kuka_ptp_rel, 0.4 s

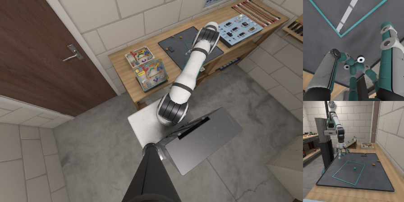R joints 59 67 52 0 61 139, 430 -612 58, 0 0 -100, -95 30 0, 4, tips 0 -10 132, 98 -32 140, 6 8 133, -7 8 133, -97 -32 141. Torso joints 765. Base. Camera -11 154 825, 31 -18 -93, -51 -86 0

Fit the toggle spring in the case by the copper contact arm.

PTP_REL {A1 -8.37, A2 -8.17, A3 14.56, A4 -1.08, A5 -6.54, A6 -28.05}
GRIP(0.0)
SET_index({index_x -4.0, index_y 0.9, index_z 1.9})
SET_ring({ring_x 0.4, ring_y 0.1, ring_z -1.3})
SET_little({little_x 4.0, little_y 1.0, little_z 1.9})
